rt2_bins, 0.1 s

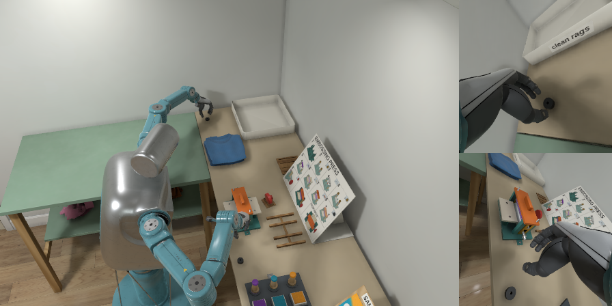R 441 -190 117, 0 1 -100, 72 69 1, 37, tips 15 21 124, 24 73 125, 6 73 125. L 458 787 43, 0 0 -100, -87 -49 0, 37, tips 15 -21 125, 24 -73 126, 6 -73 126. Base. Camera 218 -1194 1423, 14 75 -65, 98 -21 -3

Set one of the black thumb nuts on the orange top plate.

0 125 116 125 127 129 142 157 128 128 128 128 128 128 128 128 128 128 128 128 128 128 128 156 128 128 128 128 128 128 128 128 128 128 128 128
